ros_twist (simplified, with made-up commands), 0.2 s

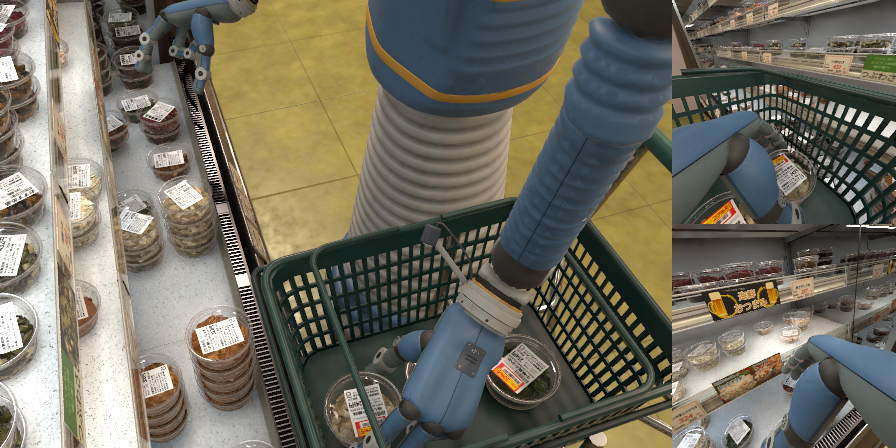R 602 -236 285, 51 43 -74, 68 -73 5, 129, tips 27 -3 198, 41 152 200, 11 152 200, -18 64 106. L 475 694 285, 50 -25 -83, -50 -87 -3, 110, tips 26 -8 198, 42 -149 200, 11 -139 200, -18 -69 90. Camera 662 1058 1161, -22 -62 -75, -94 34 0

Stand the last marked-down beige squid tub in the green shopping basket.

right_twist: {linear: {x: 0.000, y: 0.000, z: 0.000}, angular: {x: 0.00, y: 0.00, z: 0.00}}
right_gripper: {position: 0.129}
right_thumb: {thumb_x: 0.000, thumb_y: 0.000, thumb_z: 0.000}
right_index: {index_x: 0.000, index_y: 0.000, index_z: 0.000}
right_middle: {middle_x: 0.000, middle_y: 0.000, middle_z: 0.000}
right_ring: {ring_x: 0.000, ring_y: 0.000, ring_z: 0.000}
left_twist: {linear: {x: 0.000, y: 0.000, z: 0.000}, angular: {x: 0.00, y: 0.00, z: 0.00}}
left_gripper: {position: 0.133}
left_thumb: {thumb_x: 0.000, thumb_y: 0.044, thumb_z: 0.000}
left_index: {index_x: 0.000, index_y: -0.027, index_z: 0.000}
left_middle: {middle_x: 0.000, middle_y: -0.052, middle_z: 0.000}
left_ring: {ring_x: 0.000, ring_y: 0.016, ring_z: 0.042}
